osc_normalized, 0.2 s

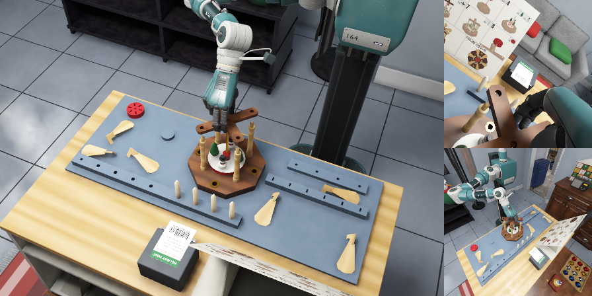R 497 -254 1026, 0 5 -100, 100 2 0, 47, tips 14 14 125, 23 76 125, 7 75 126, -10 43 56, -22 42 51. Base. Camera 1282 65 1948, -58 -25 -78, -40 92 1

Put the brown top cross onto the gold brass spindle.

[-0.005, -0.016, -0.058, 0.084, -0.004, 0.000, 0.34, 0.000, 0.000, 0.000, 0.000, 0.000, 0.000, 0.000, 0.000, 0.000, 0.000, 0.000, 0.000, 0.000, 0.000, 0.000, 0.000, 0.000, 0.000]
